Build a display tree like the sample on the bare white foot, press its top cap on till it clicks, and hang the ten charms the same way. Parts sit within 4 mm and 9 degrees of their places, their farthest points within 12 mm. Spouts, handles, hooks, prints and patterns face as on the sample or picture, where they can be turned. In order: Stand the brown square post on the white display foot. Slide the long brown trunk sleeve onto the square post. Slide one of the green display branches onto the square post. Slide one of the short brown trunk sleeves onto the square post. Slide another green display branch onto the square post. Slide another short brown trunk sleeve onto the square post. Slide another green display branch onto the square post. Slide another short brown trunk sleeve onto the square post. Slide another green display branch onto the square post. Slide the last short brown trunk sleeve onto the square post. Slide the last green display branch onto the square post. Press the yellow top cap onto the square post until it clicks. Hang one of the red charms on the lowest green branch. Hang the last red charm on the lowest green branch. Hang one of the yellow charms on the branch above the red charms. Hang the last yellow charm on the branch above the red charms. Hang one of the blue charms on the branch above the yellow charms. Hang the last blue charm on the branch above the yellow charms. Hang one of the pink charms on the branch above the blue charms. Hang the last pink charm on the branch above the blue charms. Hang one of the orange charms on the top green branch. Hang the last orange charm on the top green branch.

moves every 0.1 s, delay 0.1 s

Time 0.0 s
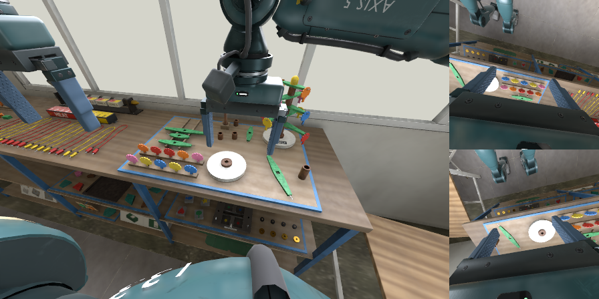C539 R510546310500600500402500521110e582502287 L437530304500600499402500521110e385495255

hold
R500497500 L500497500
R500490500e500491500 L500491500e500491500
R500483500e500482500 L500484500e500483500
R500481500e500479500 L500481500e499480500
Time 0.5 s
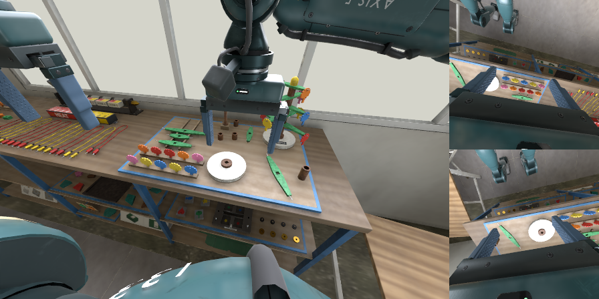C539 R510545310499600500402499521110e582503287 L437530304500600499402500521110e385496255

R500487500e500485501 L500486500e499485500
R500494500 L500493500
hold
L500500500
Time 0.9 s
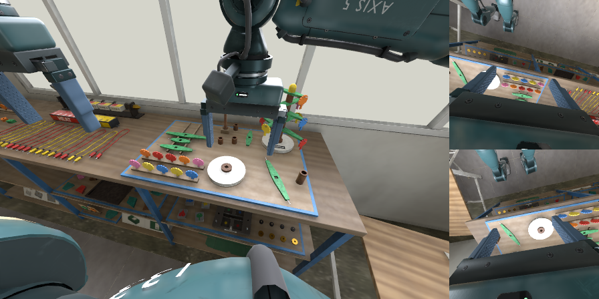C539 R510546310500600500402500521110e582502287 L437531304500600499402500521110e384495255

hold
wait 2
L499500502500498499500
L497499507501495496500
L494497513501490491500
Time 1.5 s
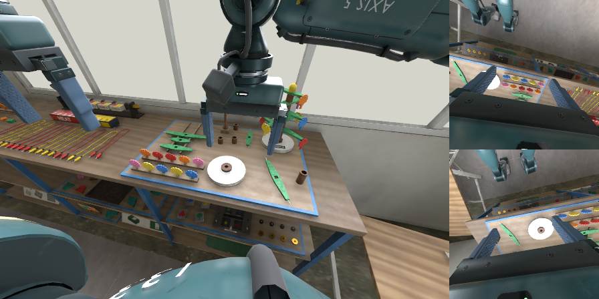C539 R510546310500600500402499521110e582502287 L437530304500600499402500520110e384495255

L490497519501485487500
L485498525501480483500
L481499531500476479500
L476503536498473476500
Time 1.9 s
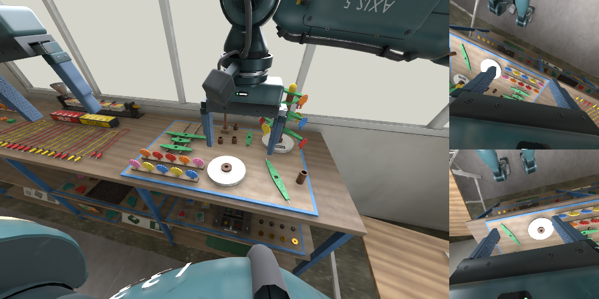C539 R510546310499600500402499521110e582502287 L433529312517598503401517500110e380503256

L473509541495470475500e485547513
L471517545491468474500
L471526547487468473500
L474535548484468473500
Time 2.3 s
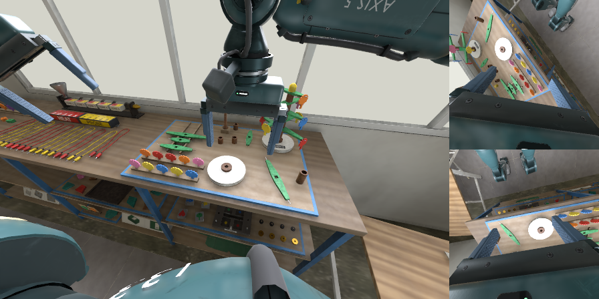C539 R510546310499600500402499521110e582502287 L423532328548587510422548459110e374521261

L479544548481470474500e501557525
L487552547478472476500e507553528
L496557546476475478500
L505558542475478481500
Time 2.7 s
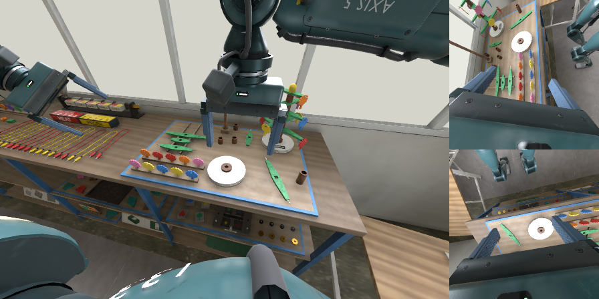C539 R510546310500600500402499521110e582502287 L414550348572568516468552421110e375543270

L512557537475482484500
L517554531477485487500
L520548525480488490500
L520540519483491493500
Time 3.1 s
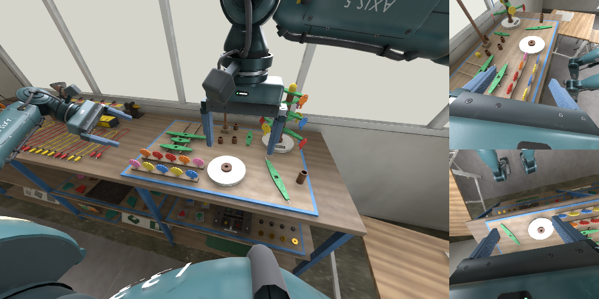C539 R510546310500600500402499521110e582502287 L418574363582555515502523403110e382559282

L519531514486494495500
L514522510490496497500
L508513505494497498500
L503505502
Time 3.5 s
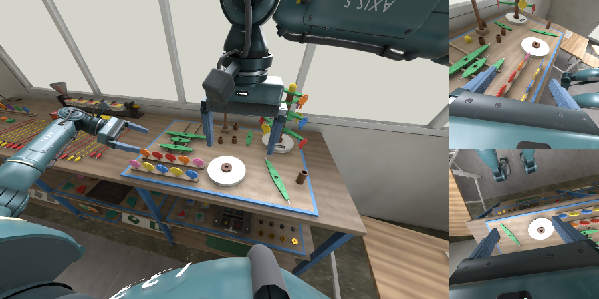C539 R510546310500600500402500521110e582502287 L426587369585551512513502401110e389566289

hold
L500499500
hold
hold
R500500500500501501500
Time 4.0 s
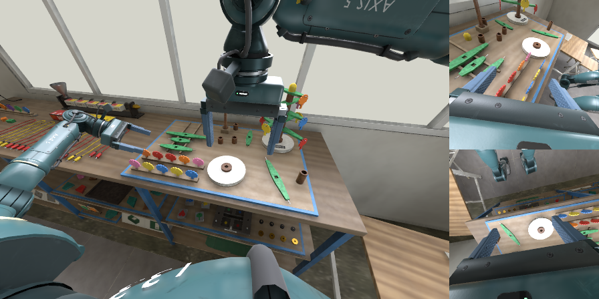C539 R510546310500600500402500521110e582502287 L427589370586550513515500401110e390567289

R500500502499502503500
R501500504499504506500e509510503
R502500507498507508500e513517504
R503501509498510511500e517524505
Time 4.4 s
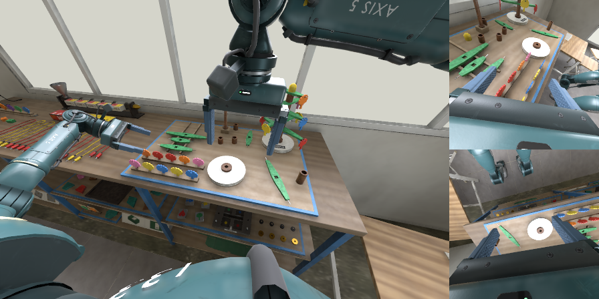C539 R510546311494600499403494525110e584504288 L427589370586550513514500401110e390567289

R505501512497514514500e522528503
R508501514496517516500e526534502
R513502518494520518500e529539499
R518504521493522519500e530543496
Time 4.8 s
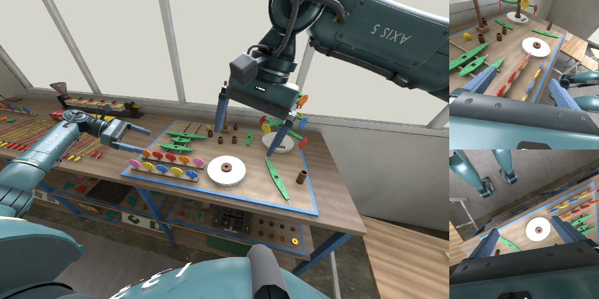C539 R513546316473596498414477546110e592515289 L427589370586550513514500401110e389567289

R524506524493526519500e531544491
R531508526492529518500e533547485
R538512527490531518500e531549480 Le499498500
R545516527489533517500e530549475
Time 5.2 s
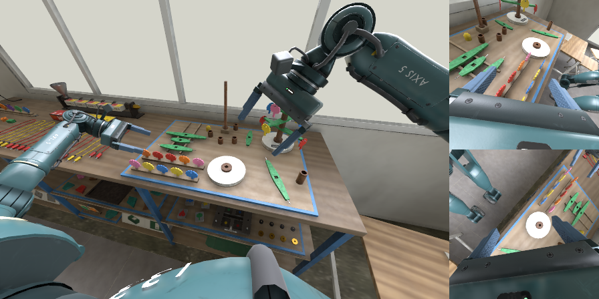C539 R524549326448585503446465576110e605534286 L427589370586550513514500401110e390567289

R552521526489534516500e529547469
R558523523489535514500e528541464
R562527518489535512500e526536460
R565528513489534510500e523531458
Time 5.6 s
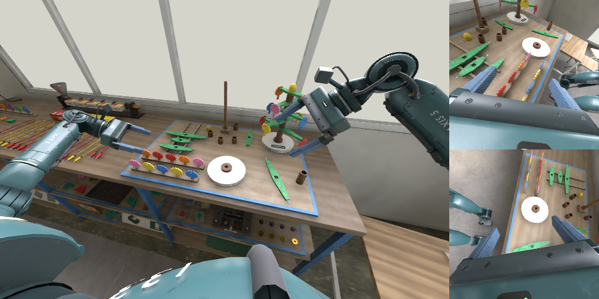C539 R546558337435573519498472596110e617553273 L427589370586550513514500401110e389566289

R566529508490533508500e521524457
R565528503490532506500e518519458
R561526499491529505500e515514460
R557522495492526503500e512509463
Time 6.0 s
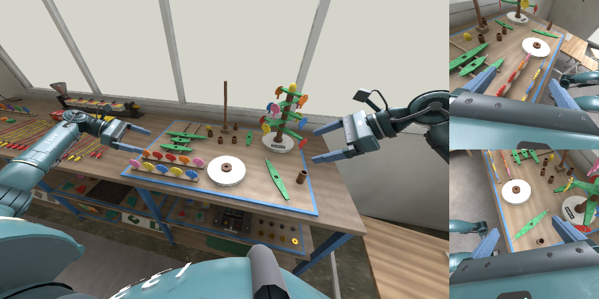C539 R573569340440570539545489589110e626563256 L427589370586550513514500401110e389566289

R551519493493523502500e511503467
R544516492495520500500e509501472
R537512492496516500500e506501477
R529509493497513500500e504500483
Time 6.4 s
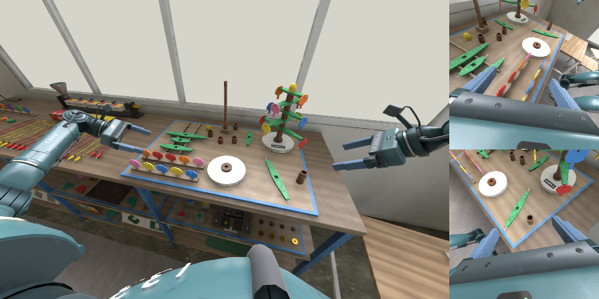C539 R594577337452573549570498571110e630566242 L427589370586550512514500401110e389566289

R520506495498509500500
R511504497498505499500
R505501499
hold
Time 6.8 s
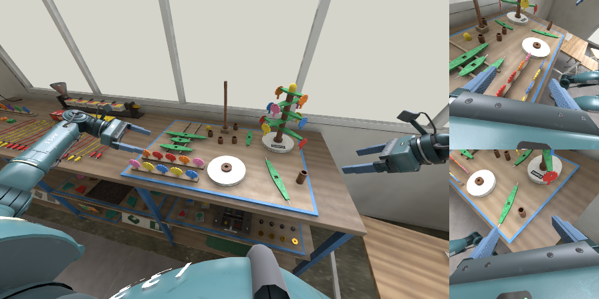C539 R601579335458574552578500563110e632565236 L427589370586550513514500401110e389566289

R500500500500500500500
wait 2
B500502498
B500505495
B500509490
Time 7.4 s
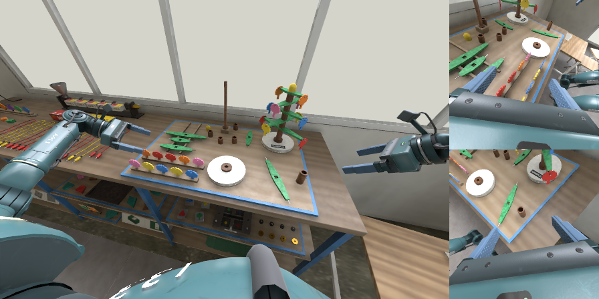C539 R602579335458574552578500562110e632565236 L427589370586550513514500401110e389566289

B501512485
B501516481
B502520477
B502523473
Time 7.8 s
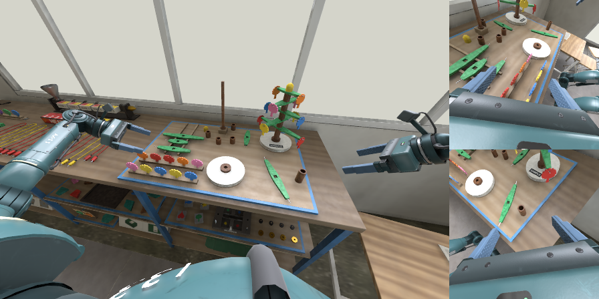C539 R602579335458574552578500563110e632565236 L427589370586550513514500401110e389566289

B502526470
B502529467
B502531463
B503534460
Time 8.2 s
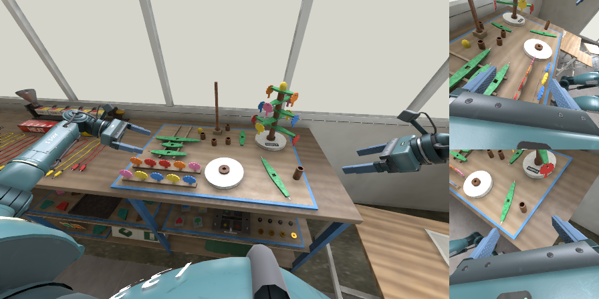C539 R602579335458574552578500563110e632565236 L427588370586550512514500401110e389566289

B503536458
B503538456
B503538455
B503539454
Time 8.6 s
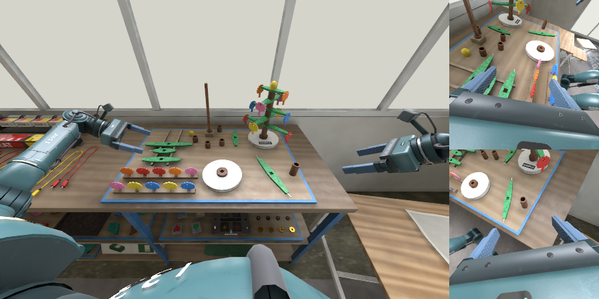C539 R602579335458574552578500563110e632565236 L427589370586550512514500401110e389566289

B504540453
B504541452
B504541452
B503540453
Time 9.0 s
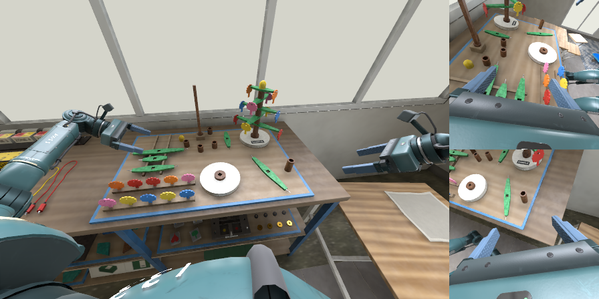C539 R602579335458574552578500563110e632565236 L427589370586550512514500401110e389566289

B503539454
B503538456
B503537457
B503535460
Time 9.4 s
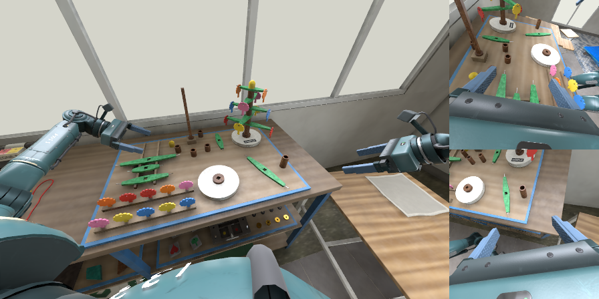C539 R602579335458574552578500563110e632565236 L427589370586550512514500401110e389566289

B503532462
B503530465
B502527468
B501524472
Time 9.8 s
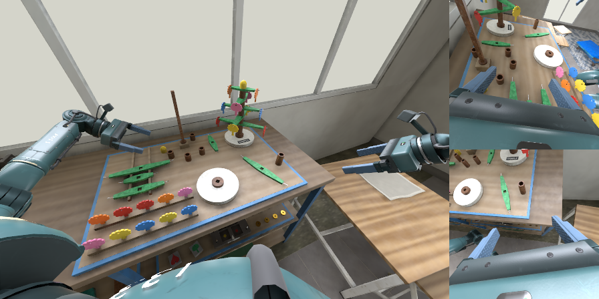C539 R602579335458574552578500563110e632565236 L427589370586550512514500401110e389566289

B501521476
B501518480
B501514484
B501510488
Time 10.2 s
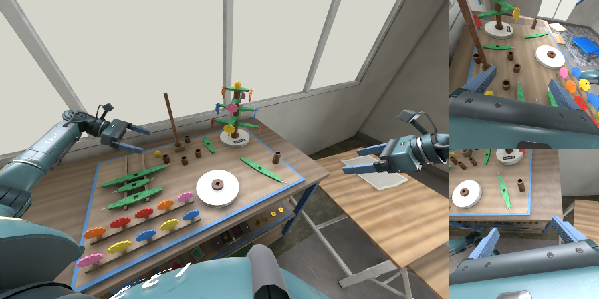C539 R602579335458574552578500563110e632565236 L427589370586550512514500401110e389566289

B501506492
hold
hold
hold
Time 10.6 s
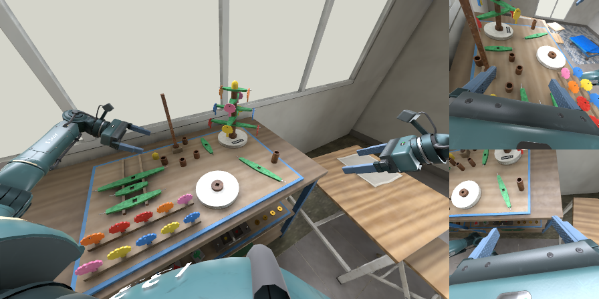C539 R602579335458574552578500563110e632565236 L427589370586550512514500401110e389566289

L501502507500498501500
L502505514500495502493
L504508520499493503500
L504508522499493504480
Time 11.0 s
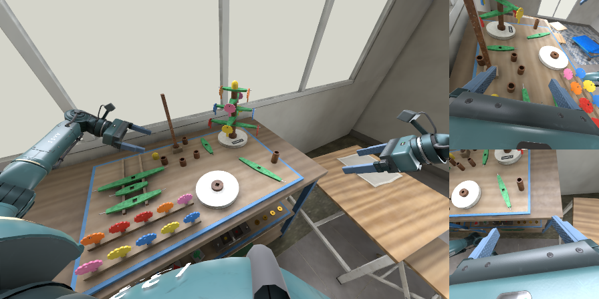C539 R602579335458574552578500563110e632565236 L427590373584551515517500402109e390566290

L504507521499493503500
L503506517499494503480
L502506516499494503500
L502506516499494503480
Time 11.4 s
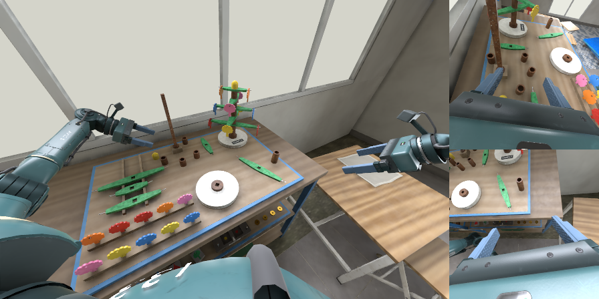C539 R602579335458574552578500563110e632565236 L429593381580556522527500404080e394567294

L503506516499494502500
L503506515499495502480
L503506515499495503500
L502506515499495503481
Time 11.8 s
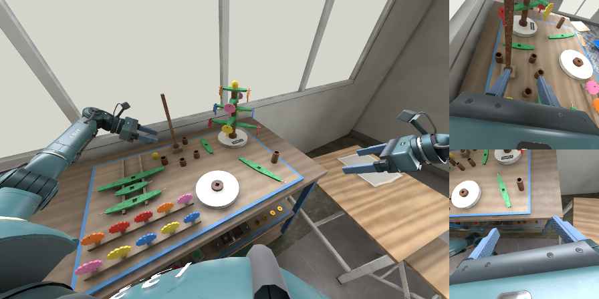C539 R602579335458574552578500563110e632565236 L430595387576559527534500406051e397566298

L502505514500495502500
L503505514499495502493
L503507516499494503500
L505509519499494503500
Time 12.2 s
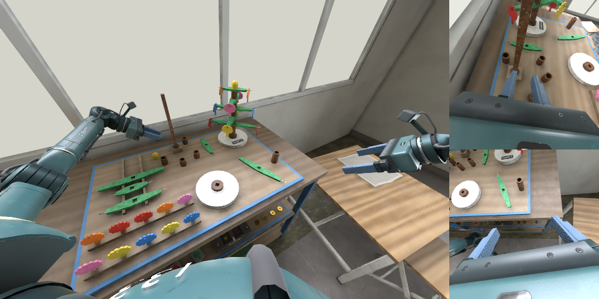C539 R602579335458574552578500563110e632565236 L431597393572562532541500409030e400566301

L507511516499495502500
L508510511
L505507506
hold
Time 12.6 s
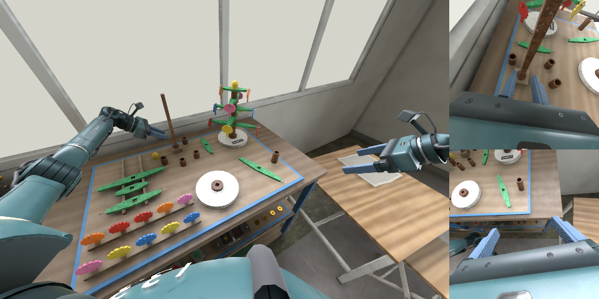C539 R602579335458574552578500563110e632565236 L433601400568564536547500412030e405565305

hold
hold
hold
L503504501500501500500
L507509502500502500500
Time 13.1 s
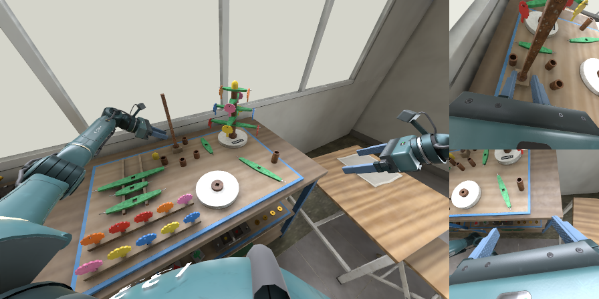C539 R602579335458574552578500563110e632565236 L434602400568564536547500412030e406565306

L512513504500503500500
L515515506
L516515508
L514514508
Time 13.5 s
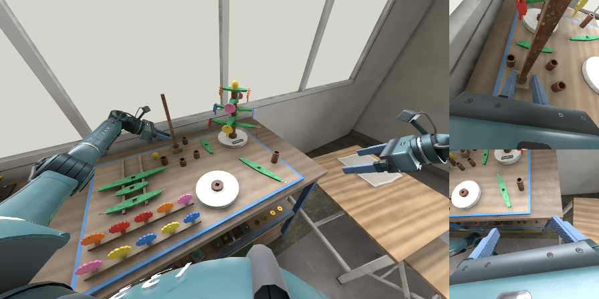C539 R602579335458574552578500563110e632565236 L438606402569564534544500410030e411566309

L511511506
L508507504
L504504502
hold
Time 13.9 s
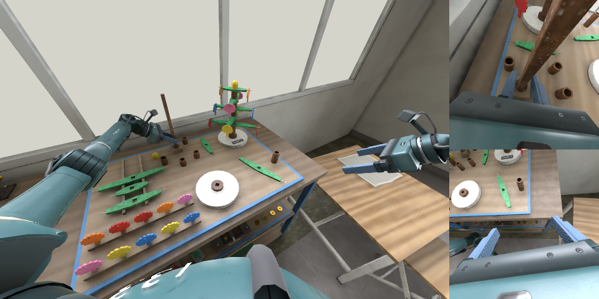C539 R602579335458574552578500563110e632565236 L443611404569564534544500410030e417565312

L500500500499500500500
L500500500499500500470
hold
hold
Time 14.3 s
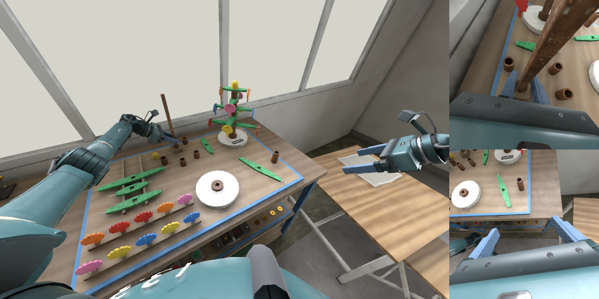C539 R602579335458574552578500563110e632565236 L443611405569564533544500410026e418565313

hold
hold
hold
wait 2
L500492500
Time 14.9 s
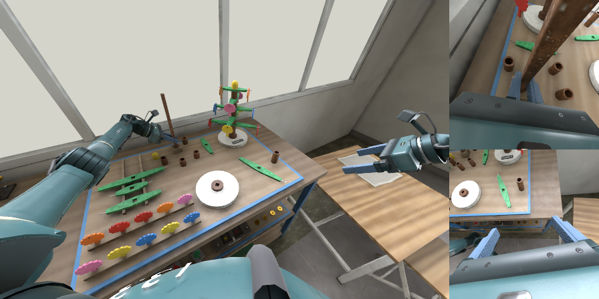C539 R602579335458574552578500563110e632565236 L443611405569565533544500410013e418565313

L500483499
L501473498501501500500
L503469496501502500500
L509473489500504500500
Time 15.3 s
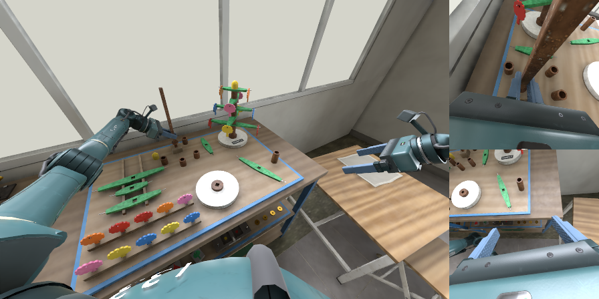C539 R602579335458574552578500563110e632565236 L443604404569564533543501410013e415565312

L515481482500506500500
L523491474500509500500
L529496468500511500500
L535499462500513499500
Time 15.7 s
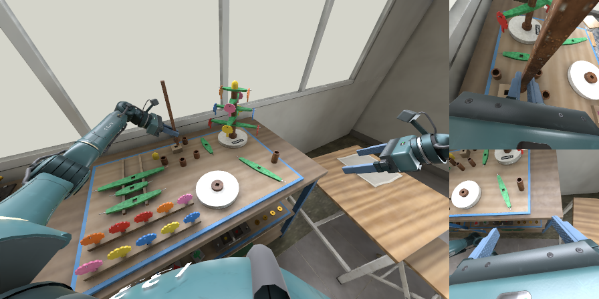C539 R602579335458574552578500563110e632565236 L451597396571565526534501406013e408566307

L537499458500514499500
L538499457500515500500
L539499456500516500500
L539499456500516500500
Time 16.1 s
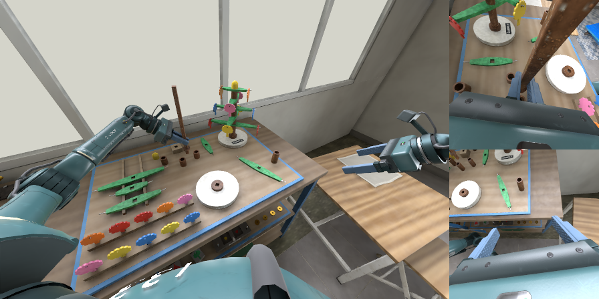C539 R602579335458574552578500563110e632565236 L466597378575565512515501401013e403571301

L538499456499515500500
L538499457499515500500e504510497
L538499457500515500500
L538499458500515500500
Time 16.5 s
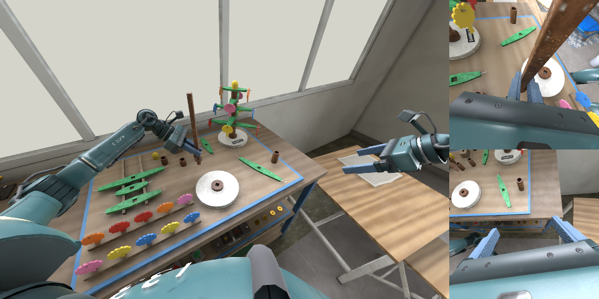C539 R602579335458574552578500563110e632565236 L482597360576565495493500400013e403574299

L536500459500514500500
L531502464500512499500
L524504472500509499500
L515508483500506500500
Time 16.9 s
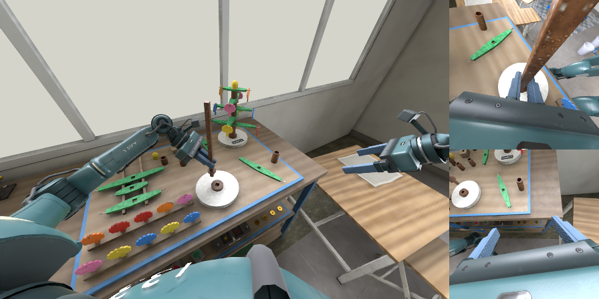C539 R602579335458574552578500563110e632565236 L496597344574564481475500403013e406577299

L507511492500503500500
L502508498
hold
L500500500
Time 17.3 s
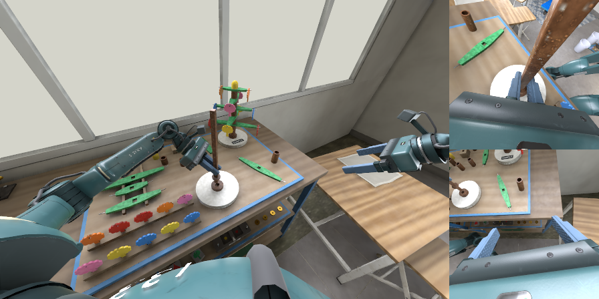C539 R602579335458574552578500563110e632565236 L499600340573564478471500404013e408579299

hold
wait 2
L501502498499501500500
L502504496
L502504496499501500500
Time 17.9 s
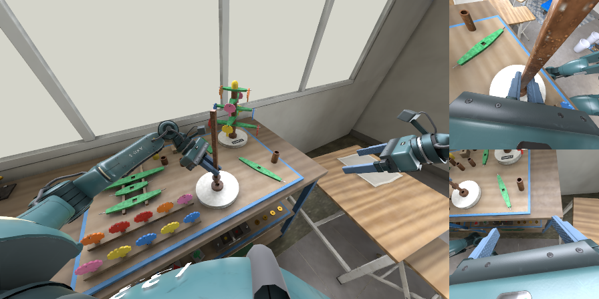C539 R602579335458574552578500563110e632565236 L499601340573564477470500405013e408579299

hold
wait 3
L500502500
L500505500501500499500
L500507500
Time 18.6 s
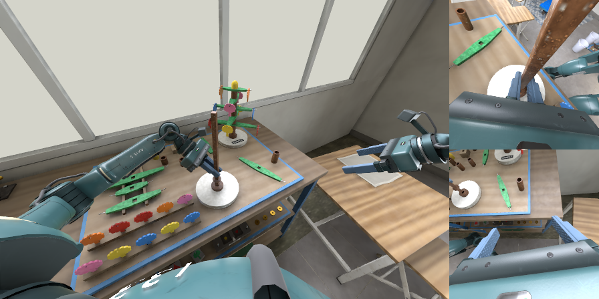C539 R602579335458574552578500563110e632565236 L500602339573564476470499405013e408580299

L500506500
L500503500
hold
hold
